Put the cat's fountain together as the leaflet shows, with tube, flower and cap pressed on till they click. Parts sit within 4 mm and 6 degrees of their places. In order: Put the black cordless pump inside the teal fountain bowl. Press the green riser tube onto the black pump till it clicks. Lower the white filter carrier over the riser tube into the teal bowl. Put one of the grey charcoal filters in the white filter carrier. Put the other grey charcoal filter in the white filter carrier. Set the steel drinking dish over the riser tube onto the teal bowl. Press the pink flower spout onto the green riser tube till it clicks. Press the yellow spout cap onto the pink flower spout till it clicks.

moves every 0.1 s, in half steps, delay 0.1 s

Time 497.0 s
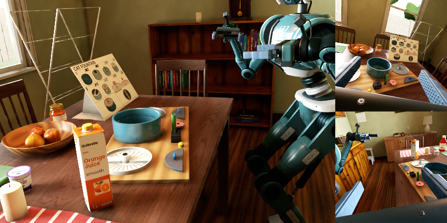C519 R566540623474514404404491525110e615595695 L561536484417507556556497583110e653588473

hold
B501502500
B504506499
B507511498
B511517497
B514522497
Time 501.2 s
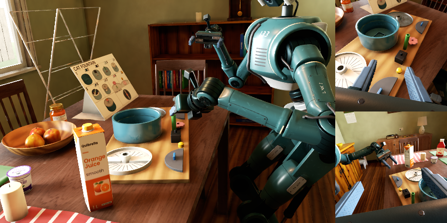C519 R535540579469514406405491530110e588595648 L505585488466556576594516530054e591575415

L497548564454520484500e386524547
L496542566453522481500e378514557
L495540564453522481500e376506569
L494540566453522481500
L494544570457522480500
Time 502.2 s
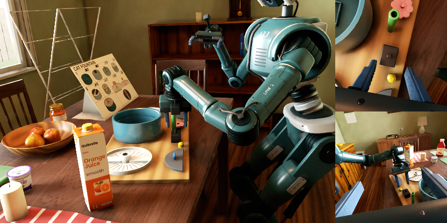C519 R535540579469514406405491530110e588595648 L503606517502594534600500494054e546579443

hold
L500502500
L497512506
L496526513
L495542519
L493554525502502498489
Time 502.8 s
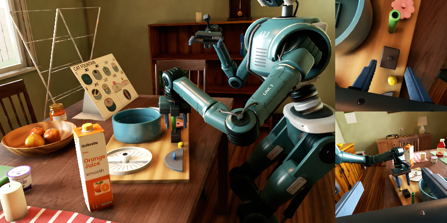C519 R535540579469514406405491530110e588595648 L502608518502594534600500494054e546581444

L494548521
L498534514
L499518506500500502500
hold
hold
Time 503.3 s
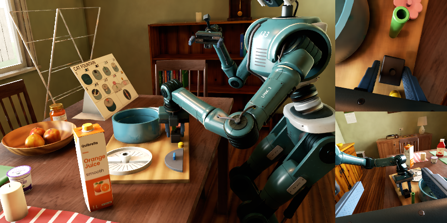C519 R535540579469514406405491530110e588595648 L501619523503594535600500493043e547584447

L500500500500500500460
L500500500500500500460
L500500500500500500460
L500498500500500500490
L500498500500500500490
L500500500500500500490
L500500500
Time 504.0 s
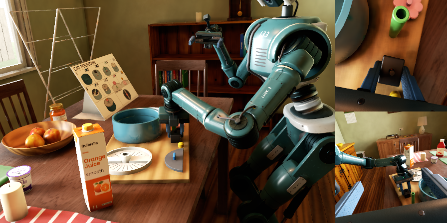C519 R535540579469514406405491530110e588595648 L501619523503594535600500493037e547584447

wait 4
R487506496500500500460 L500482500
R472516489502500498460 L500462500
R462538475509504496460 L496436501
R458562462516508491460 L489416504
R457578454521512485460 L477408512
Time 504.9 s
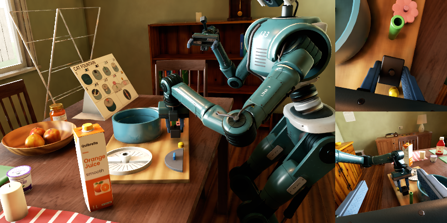C519 R530544576468517407405491531089e586595648 L501612523502594534600500493038e544582447

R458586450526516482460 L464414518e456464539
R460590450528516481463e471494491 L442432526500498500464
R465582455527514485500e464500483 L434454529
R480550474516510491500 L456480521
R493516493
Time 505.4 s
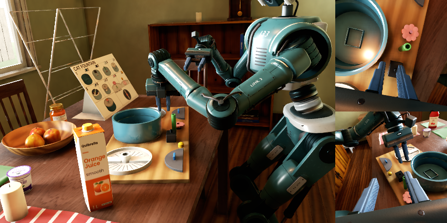C519 R520565564462541417408497540044e580594646 L490592528502594535600500494018e533572457

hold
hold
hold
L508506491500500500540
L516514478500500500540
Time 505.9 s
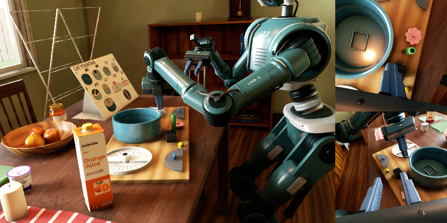C519 R519567563461544419409497542034e579594645 L488592529502594534600500494000e532571459

L529540463500500500540
L539562454500500500540
L535564462500500500538
L525550476
L512528490
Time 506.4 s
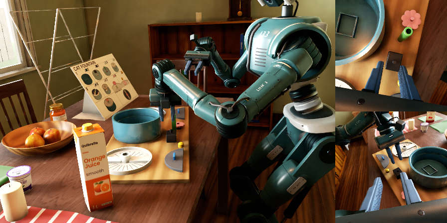C519 R519567563461544419409497542034e579594645 L495602521502594535600500494033e541577448

hold
L500502500
hold
L500502502
L501514506
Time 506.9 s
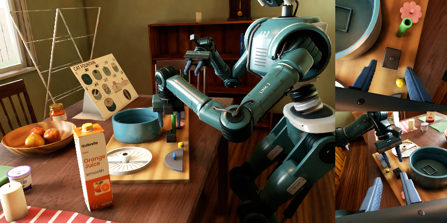C519 R519567563461544419409497542034e579594645 L497606519502594534600500494053e543579446

L502530511498500498500
L501548516498502498500
L500554520500502500489
L503546517500502500500
L502530511
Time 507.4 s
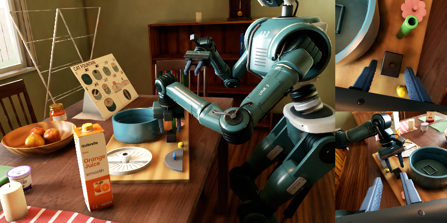C519 R519567563461544419409497542034e579594645 L497615523503594534600499493047e543582449

L499514506
L500506502
hold
L500500500500500500460
L500500500500500500460
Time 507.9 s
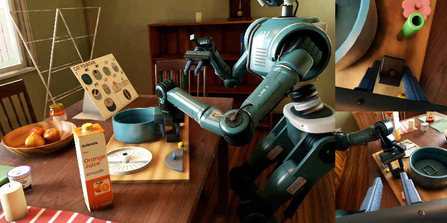C519 R519567563461544419409497542034e579594645 L497619524503594534600499493042e544583450

L500500500500500500460
L500500500500500500490
L500500500500500500490
L500500500500500500490
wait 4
R490514488502502498500 L500482500
R480530474507508495500 L500460500
R472552464512516490500 L498432502e483482505
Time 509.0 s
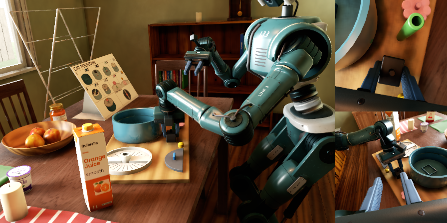C519 R518568562461545419409497542034e579594645 L497618524503594534600499492037e544583450

R468568462519522485500 L495412503
R468574462521524483500 L486400508
R468574464524526482500 L476402510e458446517
R468576464524526482500 L462420518500498500500e457440523
R468576464521524483500 L446444527e459446535
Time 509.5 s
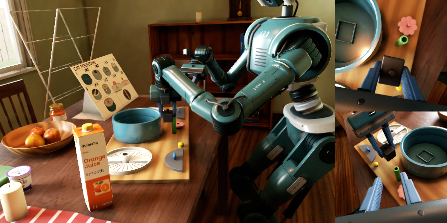C519 R510585552455562436419500558034e570598635 L494596525503594534600499493037e536574453

R473564469514518488500 L429480534e464464553
R480546476509510494500 L418510538502498500500
R488524488 L418536538
L420552537
L427566534
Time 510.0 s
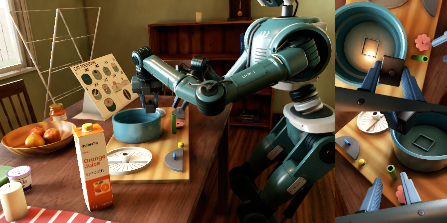C519 R504600545453573450427500568034e565600624 L476592534504594534600498494037e527565466

L436568531
L454562520499498504500
L472546511
L487526504
L496510501
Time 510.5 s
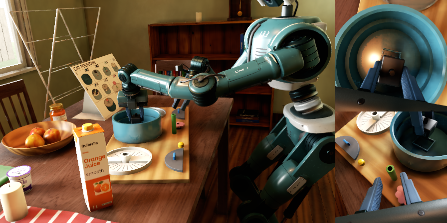C519 R504600545453573450427500568034e565600624 L463608541503594534600499494037e525563482

hold
hold
L504512509500502500500
L507522516500502498500
L508526514
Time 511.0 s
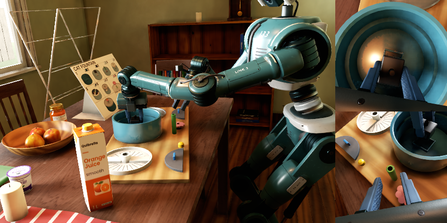C519 R504600545453573450427500568034e565600624 L462610542502594534600500494037e525563483

L503520505
L500518500
L500518500
L500518502
L500516500
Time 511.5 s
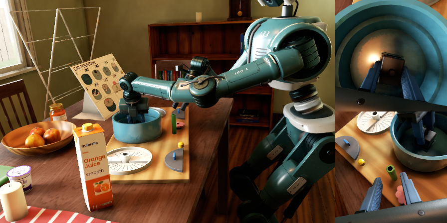C519 R504600545453573450427500568034e565600624 L463615543503594534600499494037e525565484

L500510500
hold
hold
R491514492 L500502500500500500515
R485528483500502498500 L500500500
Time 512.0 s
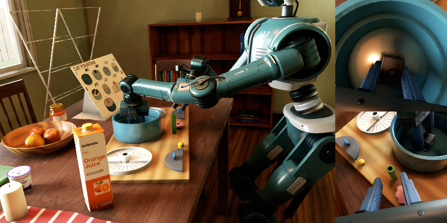C519 R504600545453573450427500568034e565600624 L463617544503594534600499493038e526566485

R476540475
R475544471500500500489 L500496498
R478538476 L499482496
R485526483 L499464492502494500500
R491512492 L499440482506480503500
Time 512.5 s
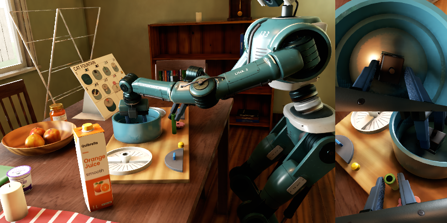C519 R498610539453573451427500569023e565602620 L463615543503594534600499494052e525566484

R498504498500500500476 L500426465509466506500
L502428443513458508500e519520408
L505442428515454509500
L507462416515450509500
L510478412517450509500
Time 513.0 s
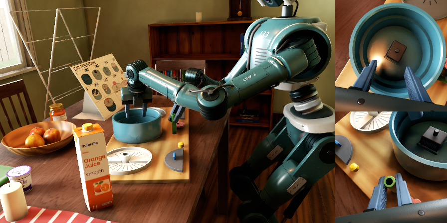C519 R498611538453573451427500569017e565602619 L463598530484590541596505528052e529568465

L510492412517452509500
L510498412515452509500
L508504410515450509500
L508512408515450509500e569526435
L507518404515452509500
